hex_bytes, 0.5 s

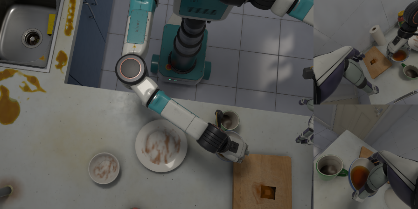R 276 998 12, 0 100 1, 95 0 -32, 93, tips 17 -13 120, 21 109 116, 4 108 122, -13 105 119, -29 99 100. L 432 777 77, 0 100 0, 13 0 99, 93, tips 15 10 122, 21 -103 119, 4 -105 123, -13 -106 119, -28 -102 98. Camera 1157, 1 99 16, 100 -1 0

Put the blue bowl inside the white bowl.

8197F88068097C57FE03F7F380680C8008008008008008008008008008008008007FF800800800800800000800800800800800800800800800800800800800800800
